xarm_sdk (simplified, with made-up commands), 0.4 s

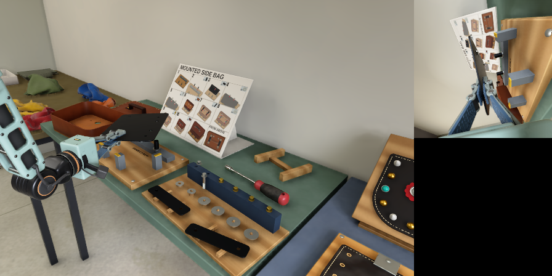R 432 553 131, 70 71 -2, 0 -3 -100, 3. Base. Camera 375 -254 477, 36 84 -41, 92 -39 2
arm.set_servo_cartesian([432.0, 553.2, 130.6, -91.1, -1.3, -44.8])
arm.set_gripper_position(18)
base.move(0.0, 0.0, 0.0)

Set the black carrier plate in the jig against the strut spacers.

arm.set_servo_cartesian([452.1, 547.6, 135.2, -89.9, -1.8, -28.5])
arm.set_gripper_position(0)
